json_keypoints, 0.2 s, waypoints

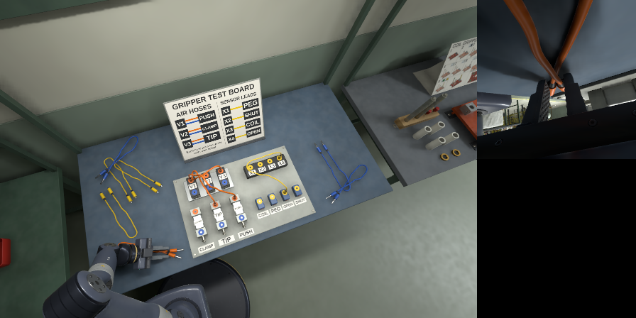R 321 -3 17, -19 -70 -69, 97 -26 -1, 21. Base. Camera 210 -249 1086, 35 -16 -92, -34 -94 3
{"arm": {"points": [344.5, 81.0, 99.2, 301.5, 2.4, 16.7, 341.4, -8.3, 16.4]}, "base": [0.0, 0.0, 0.000]}

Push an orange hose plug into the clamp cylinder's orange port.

{"arm": {"points": [341.8, 70.5, 99.0, 298.9, -8.1, 16.4, 338.8, -18.7, 16.2]}}
